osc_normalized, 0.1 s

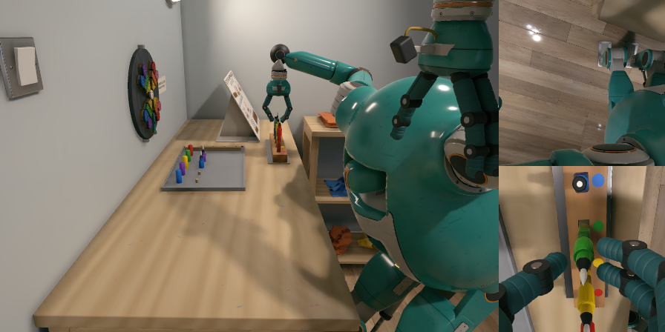R 143 -625 138, 1 -1 -100, -97 25 -1, 23, tips 0 -20 145, 12 20 146, -12 19 147. L 242 285 310, 0 0 -100, 0 -100 0, 126, tips 0 75 145, 12 -74 147, -12 -74 147. Base. Camera 580 645 441, -23 -91 -35, -97 25 0

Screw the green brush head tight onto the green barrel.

[0.001, 0.005, 0.000, 0.012, 0.001, 0.334, 0.63, 0.000, 0.000, 0.000, 0.000, 0.000, 0.000, 0.000, 0.000, 0.000, 0.000, 0.000, 0.000, 0.000, 0.000, 0.000, -1.00, 0.000, 0.000, 0.000, 0.000, 0.000, 0.000, 0.000, 0.000, 0.000, 0.000, 0.000, 0.000]
